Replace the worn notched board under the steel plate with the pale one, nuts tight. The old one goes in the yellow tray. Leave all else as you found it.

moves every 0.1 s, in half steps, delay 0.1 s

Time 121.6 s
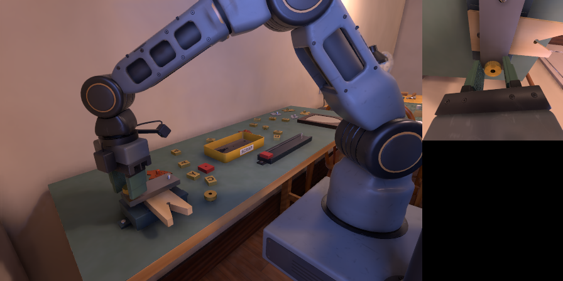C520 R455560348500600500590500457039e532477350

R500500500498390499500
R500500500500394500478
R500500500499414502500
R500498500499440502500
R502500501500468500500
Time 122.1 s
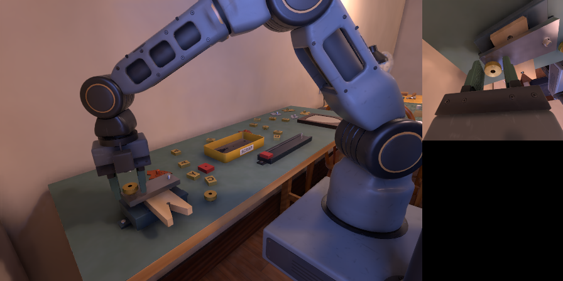C520 R455560347500600500589500546039e532477349

hold
R500500500
hold
hold
hold
R500500500500520500500
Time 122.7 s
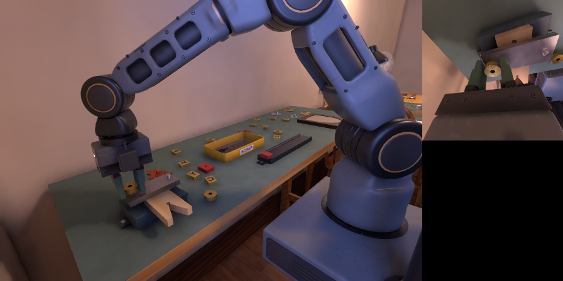C520 R455560348500600500581500558029e532477350

R500500500500542500500
R500500500500572500500
R500500500500596500500
R500500500501608498500
R500500500501610498500
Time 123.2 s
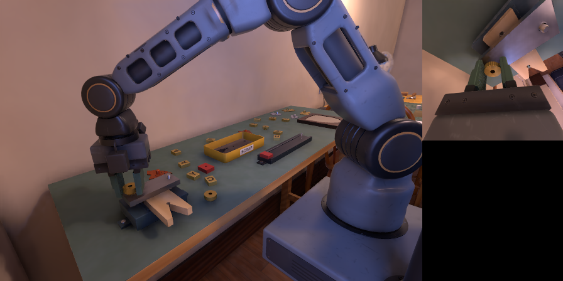C520 R455560348500600500600500505029e532477350

R500500500501608498500
R500500500501608498500
R500500500501610498500
R500500500501610498500
R500500500501610498500
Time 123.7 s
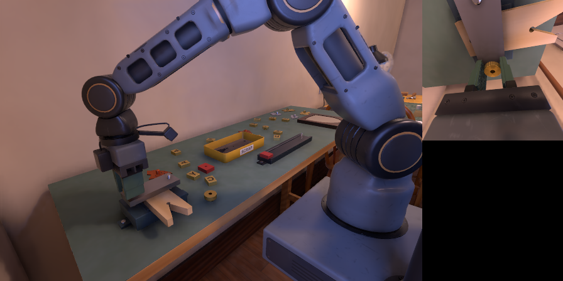C520 R455560348500600499560500420029e532477350

R500500500501610498500
R500500500501610498500
R500500500503610499500
R500500500503610499500
R500500500503608499500
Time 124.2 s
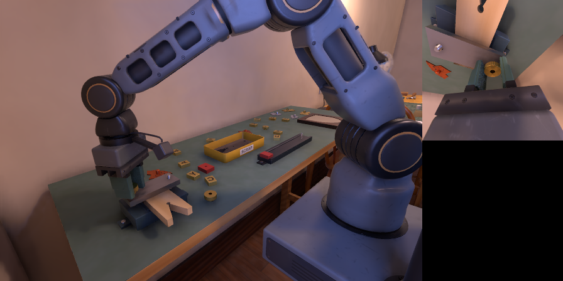C520 R455560348500600500466500406029e532477350

R500500500503610499500
R500500500503610499500
R500500500503610499500
R500500500501610498500
R500500500501610498500
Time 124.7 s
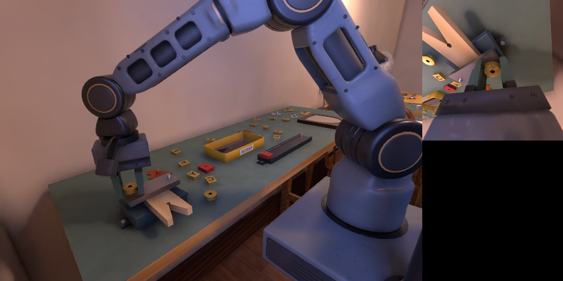C520 R455560348499600500403499476029e532477350

R500500500501610498500
R500500500501610498500
R500500500501610498500
R500500500501610498500
R500500500501606498510
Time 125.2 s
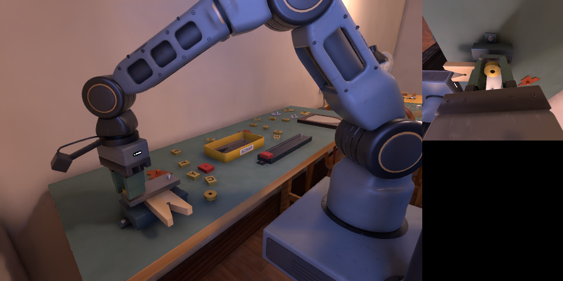C520 R455560348499600500426500567029e532477350

R500500500501586498509
R500500500501558498500
R500500500501514498500
R500500500500470500500
R500500500498430499500
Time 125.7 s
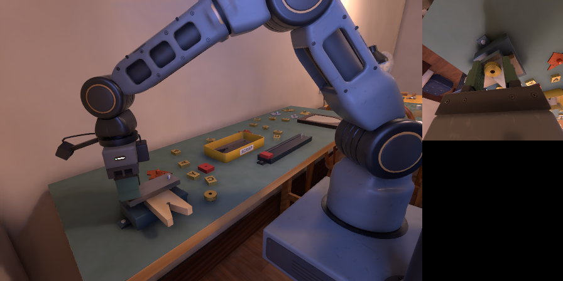C520 R455560348500600500466500594038e532477349

R502500501498404499500
R502500501498392499500
R500500500499390502500
R500500500499390502500
R500500500498390499500
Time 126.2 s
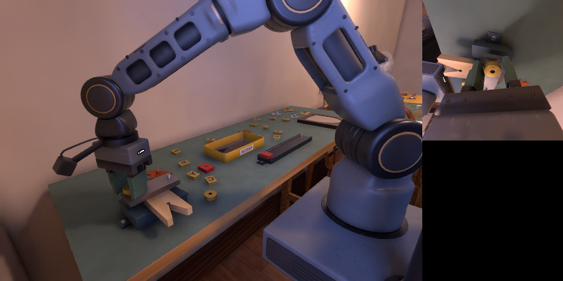C520 R455560348500600500406500534038e532477350

R500500500498390499500
R500500500497392501500
R500500500497392501500
R500500500500390500500
R500500500500390500500
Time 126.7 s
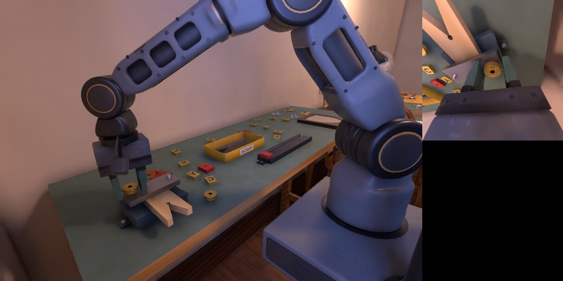C520 R455560348500600499420500441038e532477350

R502500501500390500500
R502498501497390501500
R500500500497390501500
R500500500498390499500
R500500500500390500500
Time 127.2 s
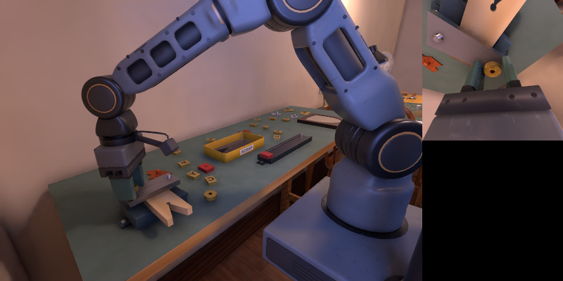C520 R455560348500600499505499400038e532477350

R500500500500390500500
R500500500499390502500
R500500500497392501500
R500500500498390499500
R499500502500392500500
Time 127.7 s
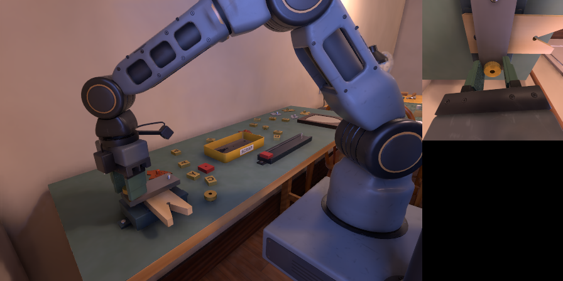C520 R455560347500600499586500449038e532477350

R500500500499390502500
R500498500499390502500
R500498500500394500478
R500500500500414500500
R500502500498440499500
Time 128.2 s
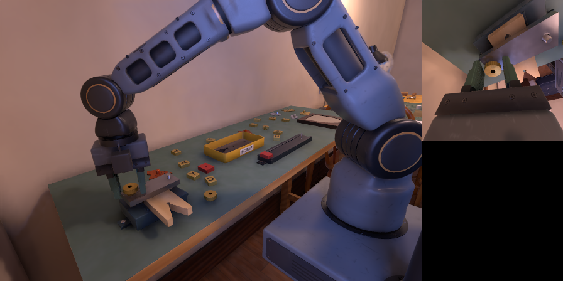C520 R455560348500600500591500541038e532477349

R502500501498468499500
hold
hold
hold
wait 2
R500500500500520500500
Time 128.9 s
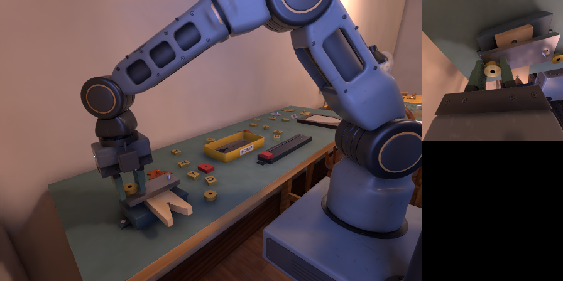C520 R455560348500600500581500558029e532477350

R500500500500544500500
R500500500502572501500
R500500500502594501500
R499500502503606499500
R500500500501610498500
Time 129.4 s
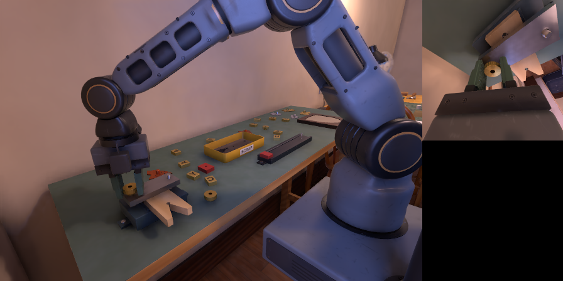C520 R455561348500600500599500515029e532477350

R500500500500610500500
R500500500501610498500
R500500500501610498500
R500500500503610499500
R500500500503610499500
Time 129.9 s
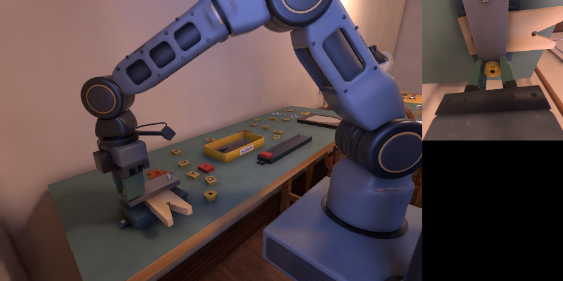C520 R455561348500600500567500426029e532477350

R500500500503610499500
R500500500502610501500
R500500500502608501500
R500500500503608499500
R500500500503610499500
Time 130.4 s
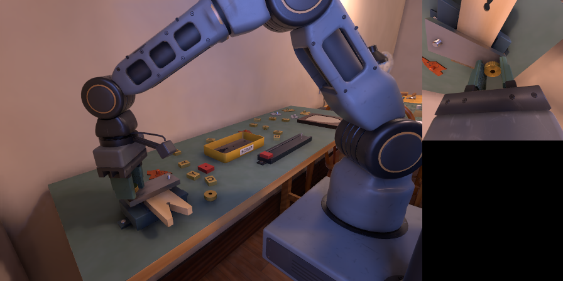C520 R455561348500600499476499403029e532477350

R500500500503610499500
R500500500503610499500
R500500500503610499500
R500500500501610498500
R500500500501608498500
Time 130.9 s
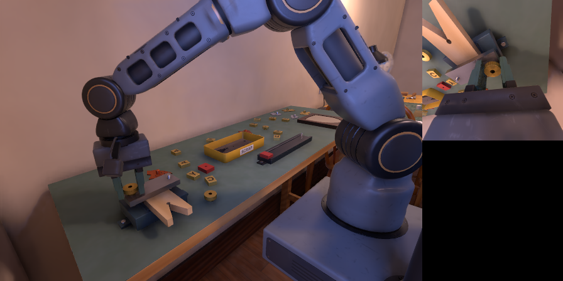C520 R455561348499600500406499467029e532477350

R500500500501610498500
R500500500501610498500
R500500500501610498500
R500500500501610498500
R500500500501606498510
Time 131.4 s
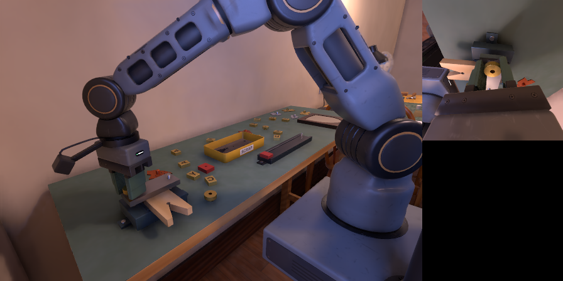C520 R455561348499600500420500560029e532477350

R500500500501586498509
R500500500501556498500
R500500500500512500500
R500500500500470500500
R500500500500430500500
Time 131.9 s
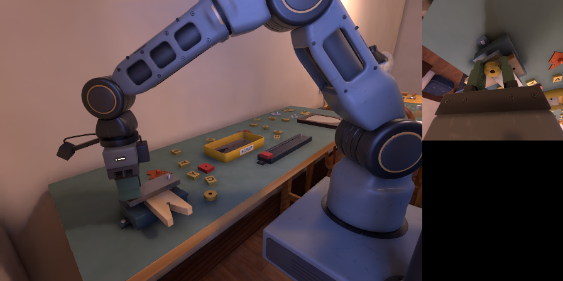C520 R455561348500600500468500595036e532477350

R500500500498404499500
R500500500498392499500
R500500500498392499500
R500500500499390502500
R500500500499390502500
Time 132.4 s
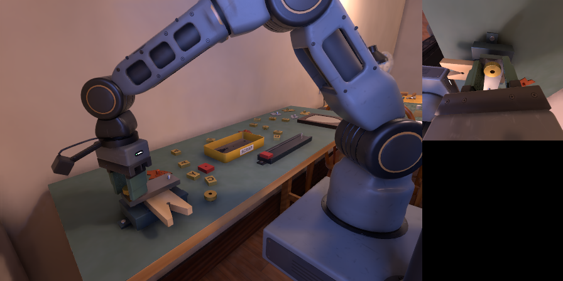C520 R455561348500600500410500543038e532477350

R502500501500390500500
R500500500498392499500
R500500500498390499500
R500500500497390501500
R500500500499390502500
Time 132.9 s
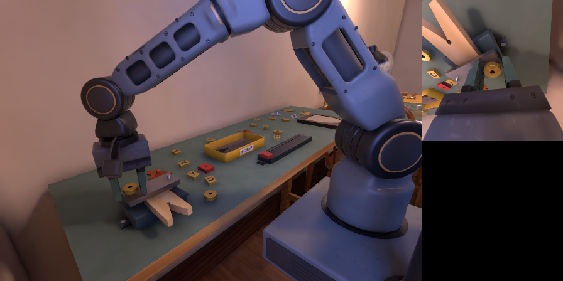C520 R455561348500600500414500449038e532477350

R500498500500392500500
R500498500500390500500
R500500500498390499500
R502500501498390499500
R500500500498390499500
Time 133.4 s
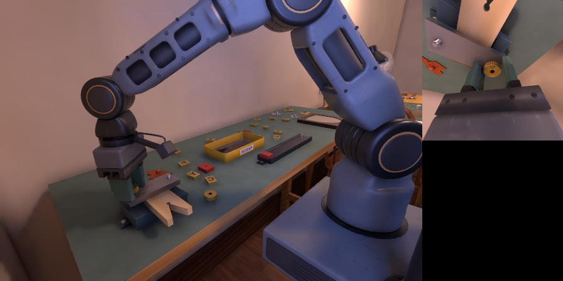C520 R455561348500600500495500400038e532477350

R500500500499390502500
R500500500499392502500
R502500501499390502500
R500500500498390499500
R500500500498390499500
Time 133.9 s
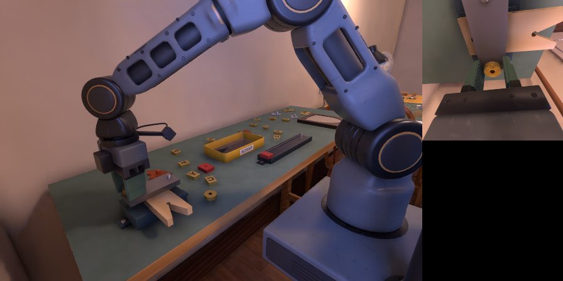C520 R455561348500600500580500440038e532477350

R500500500500390500500
R500500500499390502500
R500500500499394502478
R499500502500416500500
R502500501500440500500
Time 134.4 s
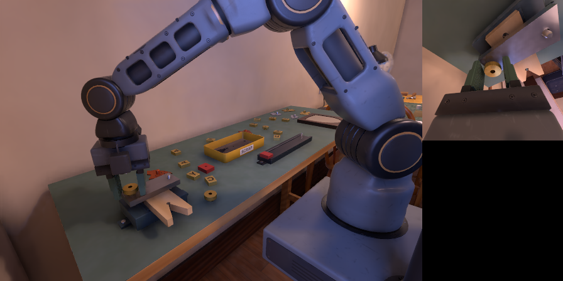C520 R455561347500600500594500533038e532477350

R500500500500468500500
hold
hold
hold
hold
R500498500500520500500
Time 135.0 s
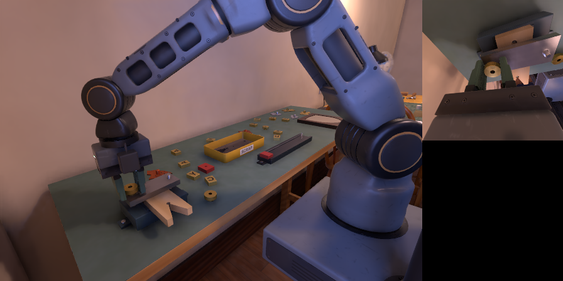C520 R455561348500600500581500558029e532477349

R500498500500542500500
R500498500500572500500
R500498500500596500500
R500498500501608498500
R500498500501608498500
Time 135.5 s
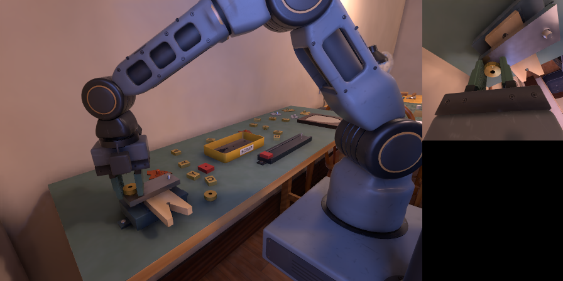C520 R455561348500600500599500514029e532477350

R500500500503610499500
R500500500503610499500
R500500500501610498500
R500500500500610500500
R500500500500610500500
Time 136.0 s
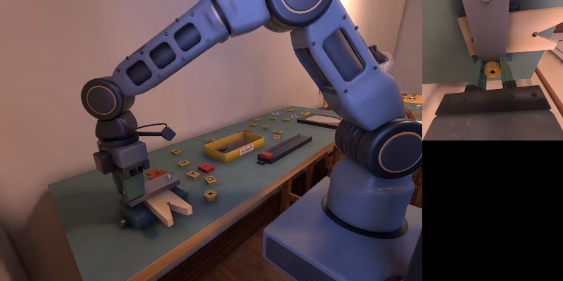C520 R455561348500600500567500426029e532477349

R500500500500608500500
R500500500501608498500
R500500500503610499500
R500500500503612499500
R500500500502610501500
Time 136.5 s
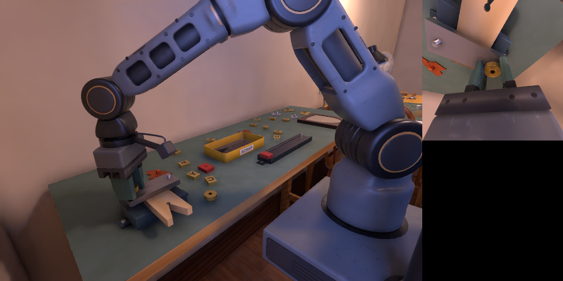C520 R455561348500600500476500403029e532477350

R500500500503608499500
R500500500503610499500
R500500500503610499500
R500500500503610499500
R500500500501610498500
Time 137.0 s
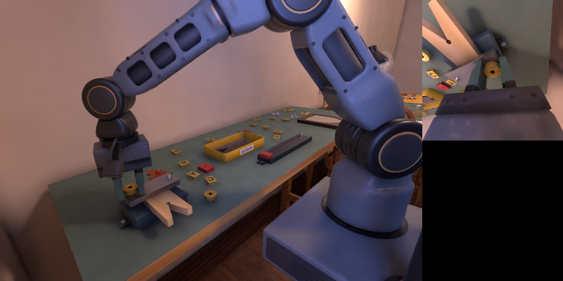C520 R455561348500600500406500466029e532477350

R500500500501610498500
R500500500501610498500
R500500500501610498500
R500500500501610498500
R500500500501606498510
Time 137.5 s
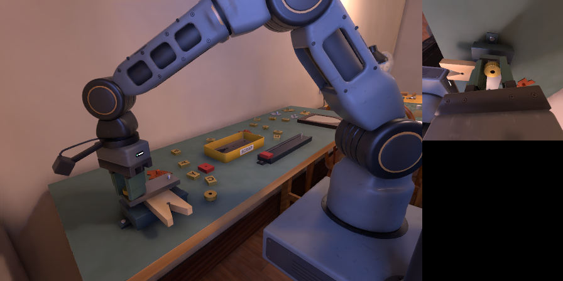C520 R455561348500600500420500560029e532477350

R500500500501586498500
R500500500501558498500
R500500500500512500500
R500500500500470500500
R500498500500430500500
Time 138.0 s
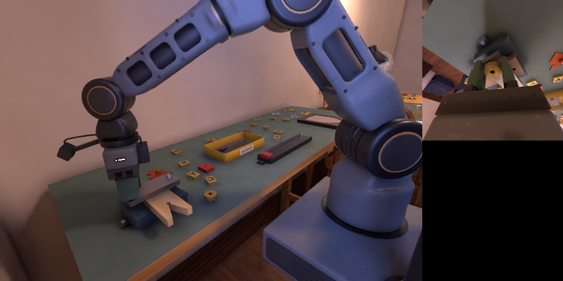C520 R455561348500600500468500595037e532477350

R500500500500404500500
R500500500498392499500
R502500501498390499500
R500500500498390499500
R500500500499392502500
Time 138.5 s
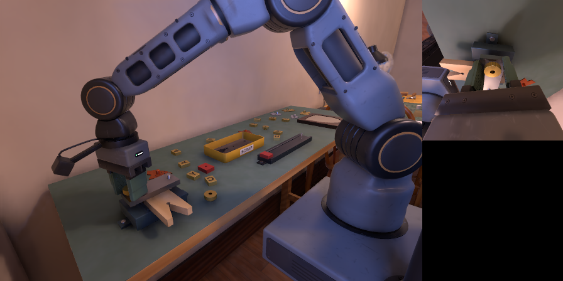C520 R455561348500600500410500543039e532477350

R500500500499390502500
R502498501498390499500
R500500500498390499500
R500500500498392499500
R500500500499392502500
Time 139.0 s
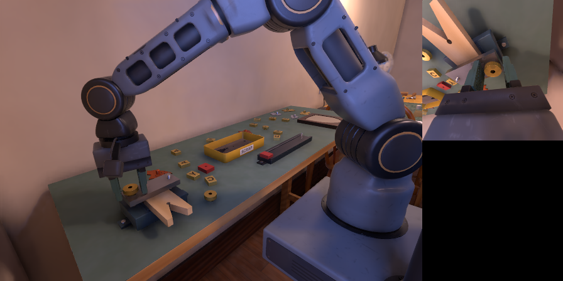C520 R455561348500600500414500448039e532477350

R500500500499390502500
R500500500498390499500
R500500500498390499500
R500500500500392500500
R502500501499390502500
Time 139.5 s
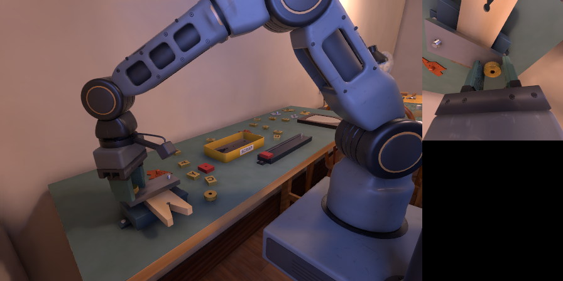C520 R455561348500600500495500400039e532477350

R500500500497390501500
R499500502498390499500
R500500500500392500500
R500500500499390502500
R500498500499390502500
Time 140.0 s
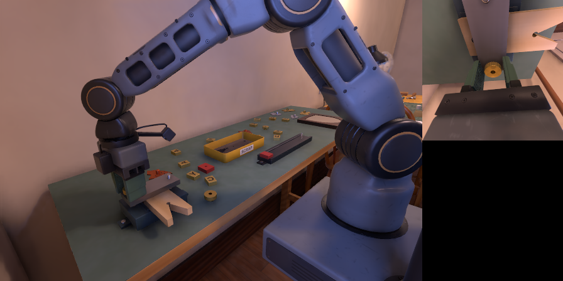C520 R455561348500600500580500440039e532477350

R500498500500390500500
R500500500500390500500
R500500500498394499478
R500500500498414499500
R500500500500440500500
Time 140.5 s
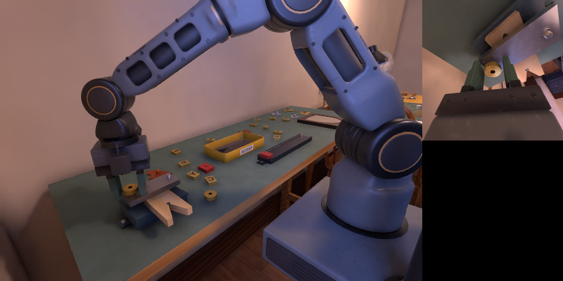C520 R455561348500600500594500533039e532477350

R502500501500470500500
hold
R500500500499498502500
hold
R500500500500500500500
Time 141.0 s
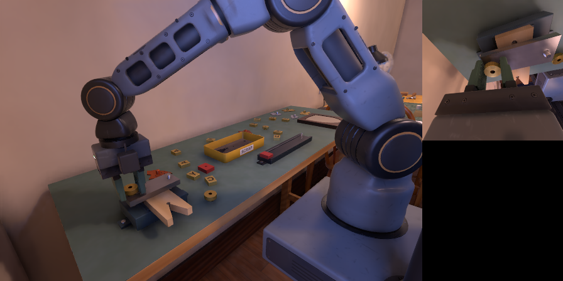C520 R455561348500600500581500558029e532477350

hold
hold
R500500500500520500500
R500500500500544500500
R500500500500572500500
R500500500500594500500
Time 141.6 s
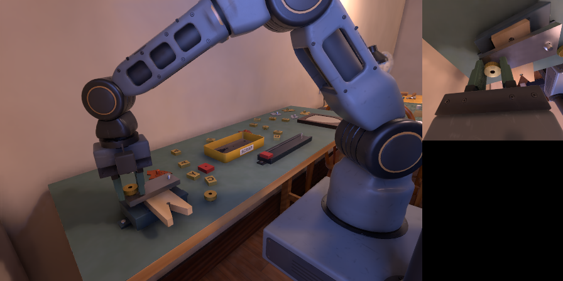C520 R455561348500600500592500540029e532477350

R500500500501608498500
R500500500501610498500
R500500500503608499500
R500500500501610498500
R500500500501610498500
